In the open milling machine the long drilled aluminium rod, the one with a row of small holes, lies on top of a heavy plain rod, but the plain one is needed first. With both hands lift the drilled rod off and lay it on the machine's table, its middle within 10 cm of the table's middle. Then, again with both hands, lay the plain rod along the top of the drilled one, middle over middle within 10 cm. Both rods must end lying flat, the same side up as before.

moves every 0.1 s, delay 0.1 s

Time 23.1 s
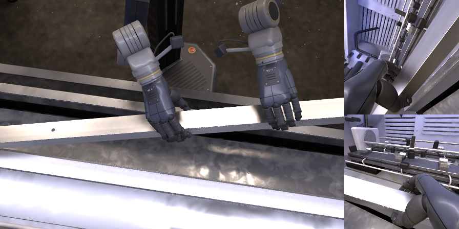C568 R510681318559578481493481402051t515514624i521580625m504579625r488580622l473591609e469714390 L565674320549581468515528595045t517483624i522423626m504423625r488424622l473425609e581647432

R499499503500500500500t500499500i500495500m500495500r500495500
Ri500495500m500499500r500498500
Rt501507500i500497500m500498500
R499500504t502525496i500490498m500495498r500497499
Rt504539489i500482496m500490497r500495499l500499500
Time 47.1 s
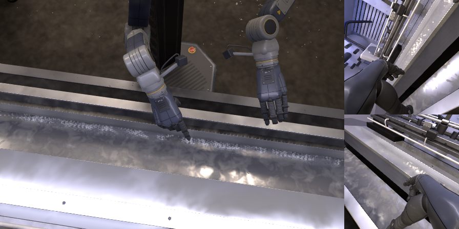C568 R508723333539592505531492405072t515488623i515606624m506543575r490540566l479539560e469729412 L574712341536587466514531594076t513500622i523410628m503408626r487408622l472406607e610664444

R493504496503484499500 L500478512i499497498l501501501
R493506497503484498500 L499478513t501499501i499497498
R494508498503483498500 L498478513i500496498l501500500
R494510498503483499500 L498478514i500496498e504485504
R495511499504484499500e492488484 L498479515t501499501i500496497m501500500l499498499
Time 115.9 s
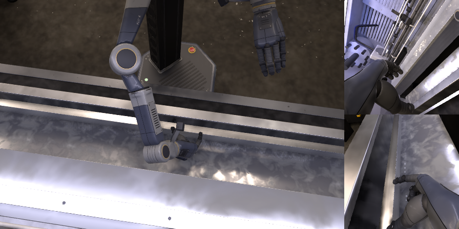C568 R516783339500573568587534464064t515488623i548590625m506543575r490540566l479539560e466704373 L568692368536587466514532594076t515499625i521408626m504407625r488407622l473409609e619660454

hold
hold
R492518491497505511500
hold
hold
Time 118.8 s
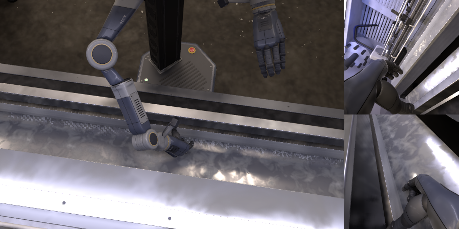C568 R513788342522573565571534438066t515487623i514593627m506543575r490540566l479539560e448705380 L568692368536587466514531594076t515499625i521408626m504407625r488407622l473409609e618660454

Ri499521492
Ri498522491
R500504499i496524490
Ri495524489
Ri494523488
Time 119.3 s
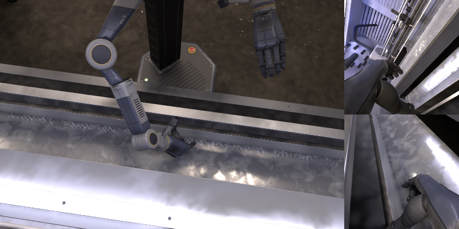C568 R513788341522573565571534438069t515488623i518601626m506543575r490540566l479539560e448705380 L568693367536587466514531594076t515499625i521408626m504407625r488407622l473409609e619660454

Ri494521489
R500505498i493520489
hold
R499505498i492518489
R496501500500498498500i491517489
R492496502499495493500
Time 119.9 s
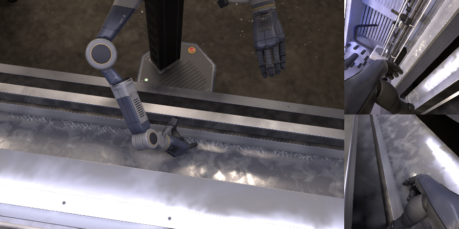C568 R513788342522573565572532439073t515488623i518610622m506543575r490540566l479539560e448705381 L568693367536587466514531594076t515499625i521408626m504407625r488407622l473409609e619660454

R490491504499493490500i491509493
R491488506500491489500i498500499
R496487507499490489500i504490506
R502488507498488490500i505489506e512502494
R505490505498487491500i505492504e518501492
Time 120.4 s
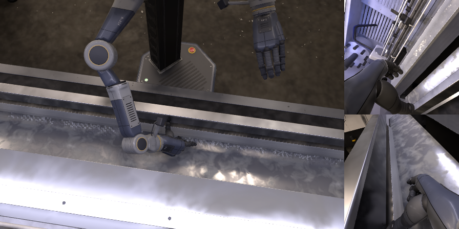C568 R510783343525570567586515452074t515488623i512612621m506543575r490540566l479539560e448708382 L568693367536587466514531594076t515499625i521408626m504407625r488407622l473409609e619660454

R506491504498487492500e520502491
R506493505498487494500i501500500e521501491
R506496506499487498500e523499490
R506498508499487500500e525498489
R507498508499486501500e527498491
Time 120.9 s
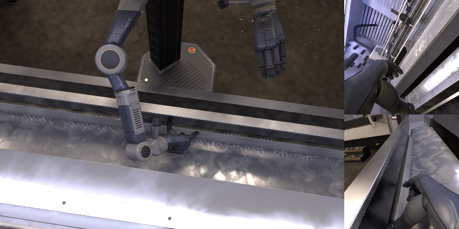C568 R513779346515569570597505475070t515488623i515602625m506543575r490540566l479539560e458708377 L568693367536587466514531594076t515499625i521408626m504407625r488407622l473409609e619660454

R506500508499488504500e523497491
R505504508499490507500
R502503506499494506500
R501501503
hold
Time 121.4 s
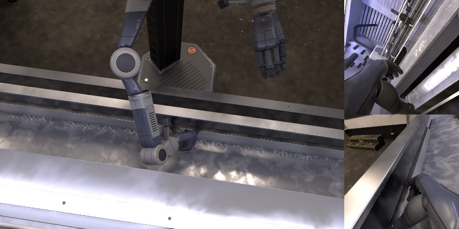C568 R514781348497571570599512492070t515488623i515603625m506543575r490540566l479539560e465706375 L568693367536587466514531594076t515499625i521408626m504407625r488407622l473409609e619660454

hold
hold
hold
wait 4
R501504500499505505500
R502508499499510510500
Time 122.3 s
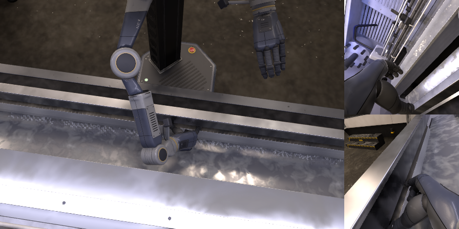C568 R515781348497571570599513491070t515488623i515603625m506543575r490540566l479539560e464706375 L568693367536587466514531594076t515499625i521408626m504407625r488407622l473409609e619660454

R501509498498512511500
R499512497498513511500i495505498
R497516495498514512500i491506497
R497518494498514513500i486508496
R497517495498511511500t504500500i480510495
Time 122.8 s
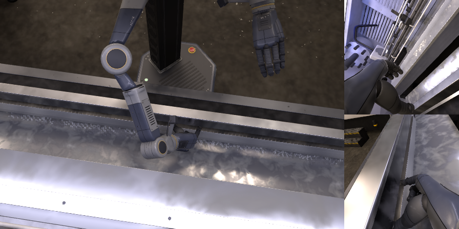C568 R515783347502572570592526470068t512487623i533598626m506543575r490540566l479539560e458705376 L568693368536587466514531594076t515499625i521408626m504407625r488407622l473409609e619660454

Ri472512495
R499513497499503507500t505500500i465514493
R499512498i460514492
Rt503499500i455514491
Ri454515491
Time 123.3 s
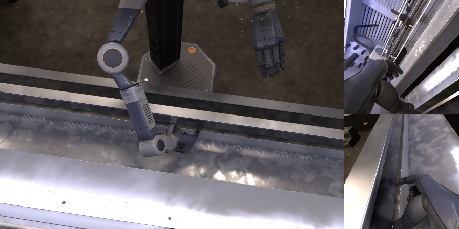C568 R515784347504572569590528466066t515489623i542597625m506543575r490540566l479539560e457705377 L568693367536587466514531594076t515499625i521408626m504407625r488407622l473409609e619660454

Ri454515491
Rt502499499i453515490
hold
Rt502500499
Rt503500500
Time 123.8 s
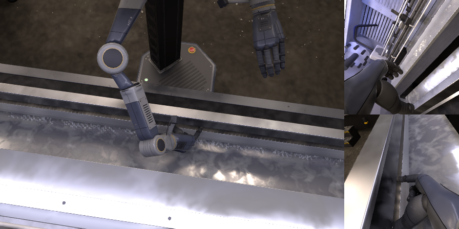C568 R515785347503572569590528466069t516489622i544603623m506543575r490540566l479539560e457705377 L568693367536587466514531594076t515499625i521408626m504407625r488407622l473409609e619660454

R499510496499505508500t503501500
R498513495499509512500t503502501i452510493
R497515495499511513500t501502501
R497515496499509511500i446511494e500495497
R497515495500508509500
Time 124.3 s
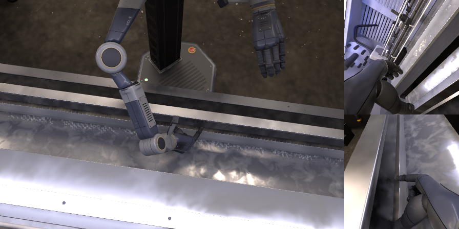C568 R514786347505572569586533460065t516492623i553601621m506543575r490540566l479539560e455705377 L568693368537587466514531594076t515499625i521408626m504407625r488407622l473409609e619660454

R496517494501508509500i443510496
R496518494
R496518493500506510500i443509496
Ri443508497
Ri443507497
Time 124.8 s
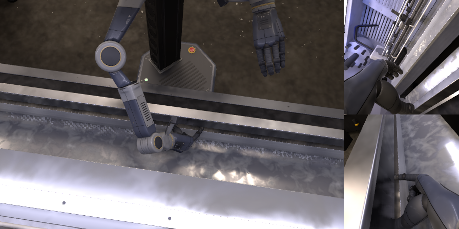C568 R514787347510570571585531458065t517492624i554602621m506543575r490540566l479539560e455706378 L568692368537587466514532594076t515499625i521408626m504407625r488407622l473409609e619660454

R497516493i443506498
Rt500500499i444506498
Ri444506498
Rt499500499i444505498
Rt500498500
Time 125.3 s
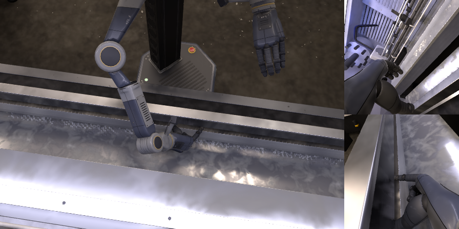C568 R514787347510570570585531457064t516493623i553601621m506543575r490540566l479539560e454706378 L568693368536587466514531594076t515499625i521408626m504407625r488407622l473409609e619660454

Rt499498500i444504499
Ri445503499
Rt500501500
Ri445503499
Ri446503499
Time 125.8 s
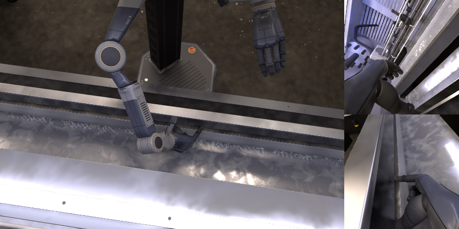C568 R515787347510570571585531457064t515492623i552598622m506543575r490540566l479539560e455706378 L568693368536587466514532594076t515499625i521408626m504407625r488407622l473409609e619660454

Rt501500500
hold
R494517493
hold
Rt501500500
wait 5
R493517493499505513500
R493516490499508514500t501500500
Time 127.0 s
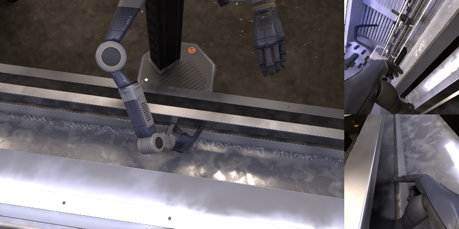C568 R515786347510570570585532457063t515492623i552598622m506543575r490540566l479539560e455706378 L568692368536587466514532594076t515499625i521408626m504407625r488407622l473409609e619660454

R492515487498510515500
Ri447505498
R491517488t505498500
R492518490500507513500t505498500
Rt506498499
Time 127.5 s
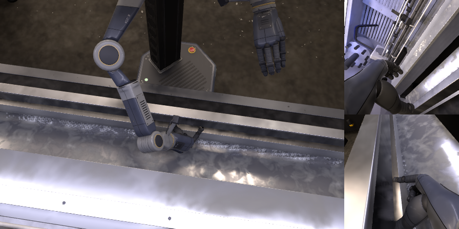C568 R515786346512571570582532453061t513493623i551596623m506543575r490540566l479539560e453705378 L568692368536587466514532594076t515499625i521408626m504407625r488407622l473409609e619660454

Ri447506497
Ri447507497
R491518490499506514500t505497500i446508497
Rt504497500i446509496
Ri446509496
Ri446509496
Ri446509496
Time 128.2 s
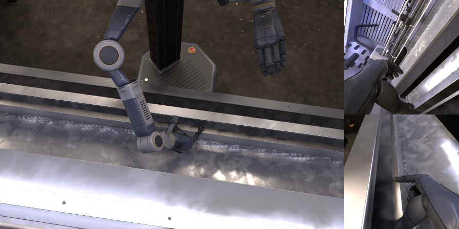C568 R515786346511571570583532454060t515495623i552597623m506543575r490540566l479539560e453705378 L568692368536587466514532594076t515499625i521408626m504407625r488407622l473409609e619660454

R492518489499508513500i446510495
R491518487498511513500
R491518485498512514500i445511495
R490518484499511514500
Ri445513494
Ri445513494
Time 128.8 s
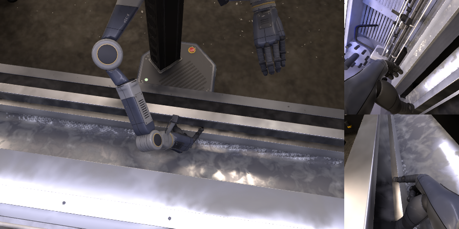C568 R515786346514571569581532451060t514495623i552597623m506543575r490540566l479539560e452706379 L568692369536586465514532594076t515499625i521408626m504407625r488407622l473409609e619660454

R491518485
Ri445514493
hold
Ri445515493
Ri444515492
Ri444516492
R491518485i444516492
hold
R491518485499510514500i444517492
R491518483499511514500
R491518482499512514500
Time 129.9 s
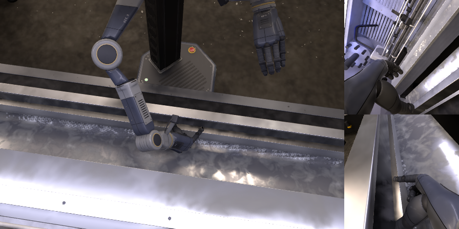C568 R515786346514571569581532451060t514496623i552598622m506543575r490540566l479539560e452706379 L568692369536586465514532594076t515499625i521408626m504407625r488407622l473409609e619660454

R491519482i444517491
R491519482499511514500
hold
Rt504496499
hold
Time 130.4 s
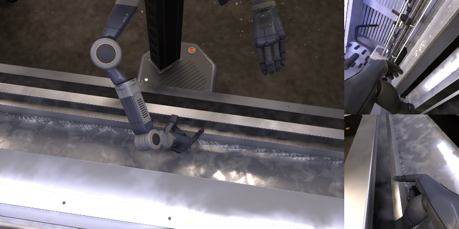C568 R515786346515572568581531449061t515495624i553599622m506543575r490540566l479539560e451706379 L568692369536586465514532594076t515499625i521408626m504407625r488407622l473409609e619660454

Ri443516492
hold
Ri442514493
hold
Ri442513493
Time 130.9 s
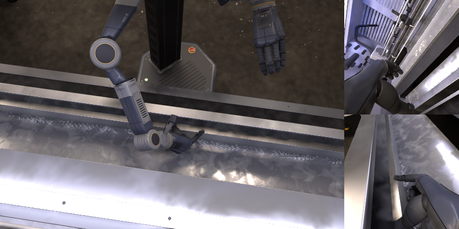C568 R515786345516572567580530448062t516494623i554601621m506543575r490540566l479539560e451706379 L568692369536586465514532594076t515499625i521408626m504407625r488407622l473409609e619660454

R492519485i442513493
R492519484501510515500i443513494
R492519484501511515500i443512494
hold
R492520486i443512494
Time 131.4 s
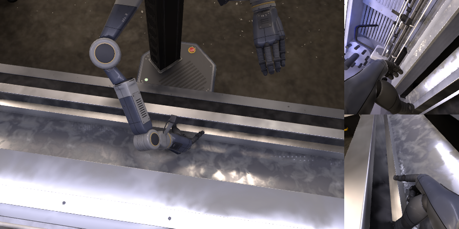C568 R515785344518572567579530446063t516494623i554601621m506543575r490540566l479539560e450706380 L568692369536586465514532594076t515499625i521408626m504407625r488407622l473409609e619660454

Ri443511495
Rt499497501i442506497
R500506499502503508500t495498501i483496500
Rt495499500i484500498
R494509502i484500498
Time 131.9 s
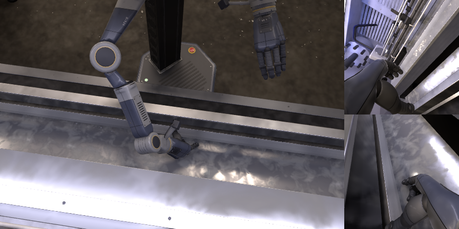C568 R514788341517573566574535442072t517488623i521607624m506543575r490540566l479539560e451705379 L569693367536587466514531594076t515499625i521408626m504407625r488407622l473409609e619660454

Rt499499500i484498498
R494511499 L499501497
Ri483496499
R493513500502502504500i483495498
R493515501503503501500i482495498
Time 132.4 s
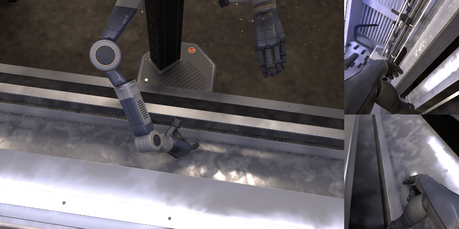C568 R514788341517574565574534442073t515487623i520608623m506543575r490540566l479539560e450705379 L569693367536587466514531594076t515499625i521408626m504407625r488407622l473409609e619660454

R492516502504503499500
R492517503504503499500i483496499
R492513502502501498500i483495499e504507502
R493509502500499497500t496503501
R494506500499498496500t494504501i483493499 L499501499
